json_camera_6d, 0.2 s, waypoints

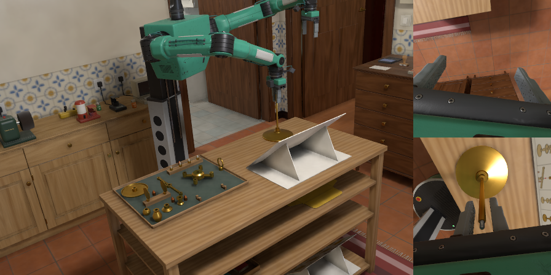R 364 -196 2106, 10 91 39, 43 32 -84, 24. L 562 -566 2207, 10 91 40, -28 -36 89, 110. Base. Camera 902, -10 -91 -40
{"right": {"position": [0.364, -0.196, 2.106], "rotation": [0.897, -0.256, 0.362, 0.431, 0.318, -0.845], "gripper": 0.024}, "left": {"position": [0.562, -0.566, 2.207], "rotation": [-0.956, 0.199, -0.217, -0.277, -0.363, 0.890], "gripper": 0.110}, "base": [0.000, 0.000, 0.000]}

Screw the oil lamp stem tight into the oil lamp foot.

{"right": {"position": [0.363, -0.196, 2.105], "rotation": [0.584, -0.375, 0.720, 0.805, 0.158, -0.571], "gripper": 0.024}, "left": {"position": [0.562, -0.566, 2.206], "rotation": [-0.956, 0.199, -0.217, -0.277, -0.363, 0.889], "gripper": 0.110}, "base": [0.000, 0.000, 0.000]}
